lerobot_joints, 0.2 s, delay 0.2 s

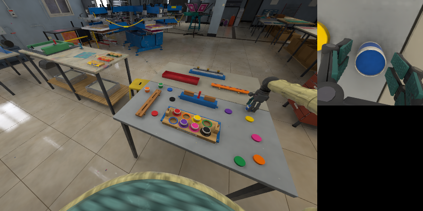R joints 95 41 60 46 112 74 -78, 950 -567 44, 1 0 -100, 98 -20 1, 72. Torso joints 686. Base. Head 14 43. Camera 131 19 680, 70 18 -69, 24 -97 0
{"j1.pos": 95.2, "j2.pos": 41.3, "j3.pos": 60.3, "j4.pos": 46.4, "j5.pos": 111.7, "j6.pos": 73.8, "j7.pos": -77.6, "grip.pos": 64, "t1.pos": 686.5, "forward.pos": 0.0, "left.pos": 0.0, "turn_left.pos": 0.0, "pan.pos": 14.0, "tilt.pos": 43.4}

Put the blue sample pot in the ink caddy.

{"j1.pos": 95.2, "j2.pos": 41.3, "j3.pos": 60.4, "j4.pos": 46.4, "j5.pos": 111.8, "j6.pos": 73.9, "j7.pos": -77.6, "grip.pos": 39, "t1.pos": 686.5, "forward.pos": 0.2, "left.pos": 0.0, "turn_left.pos": 0.0, "pan.pos": 14.0, "tilt.pos": 43.4}
